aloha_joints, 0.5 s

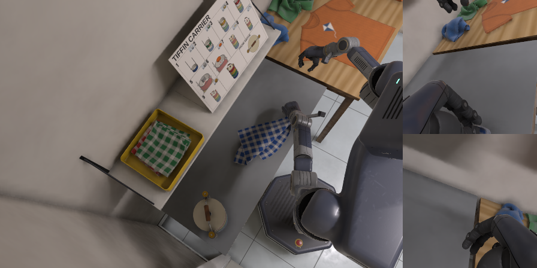R joints -67 -39 92 80 69 -55 -27, 375 -477 176, 4 25 -97, 98 -18 0, 28, tips 15 25 125, 24 68 125, 6 69 125, -10 40 66, -22 39 60. L joints -68 31 5 34 -23 -27 36, 318 -284 53, -2 -9 -100, -71 70 -5, 0, tips 14 -39 125, 24 -50 126, 6 -50 125, -11 -43 56, -22 -42 51. Torso joints 806. Base. Camera 206 372 1484, 29 -21 -93, -82 -56 -13
[-1.183, 0.544, 0.087, 0.599, -0.394, -0.479, 0.627, 0.00, 0.014, -0.039, 0.125, 0.024, -0.050, 0.126, 0.006, -0.050, 0.125, -0.011, -0.043, 0.056, -0.022, -0.042, 0.051, -1.170, -0.684, 1.611, 1.389, 1.208, -0.959, -0.478, 0.29, 0.015, 0.025, 0.125, 0.024, 0.068, 0.125, 0.006, 0.069, 0.125, -0.010, 0.040, 0.066, -0.022, 0.039, 0.060, 0.806, 0.000, 0.000, 0.000]

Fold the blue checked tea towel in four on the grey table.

[-1.189, 0.561, 0.086, 0.567, -0.410, -0.468, 0.646, 0.00, 0.017, -0.060, 0.117, 0.021, -0.040, 0.121, 0.006, -0.043, 0.121, -0.011, -0.043, 0.056, -0.021, -0.042, 0.051, -1.171, -0.684, 1.611, 1.388, 1.209, -0.960, -0.479, 0.30, 0.015, 0.025, 0.125, 0.024, 0.068, 0.125, 0.006, 0.069, 0.125, -0.010, 0.041, 0.065, -0.021, 0.039, 0.059, 0.806, 0.000, 0.000, 0.000]
